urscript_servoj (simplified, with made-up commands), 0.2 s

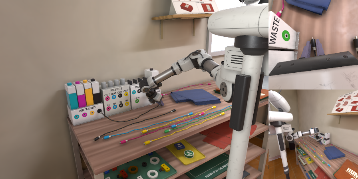R joints 28 103 -120 90 -105 92 140, 811 -50 16, 14 -66 -74, -98 -20 0, 19. Torso joints 619. Base. Camera -196 701 532, 84 -45 -31, -49 -87 -6
servoj([0.4967, 1.8035, -2.0889, 1.5715, -1.8259, 1.6122, 2.4361])
rq_move(211)
set_torso([0.619])
set_base([0.000, 0.000, 0.0000])

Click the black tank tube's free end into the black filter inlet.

servoj([0.4972, 1.8000, -2.0907, 1.5698, -1.8239, 1.6097, 2.4333])
rq_move(255)
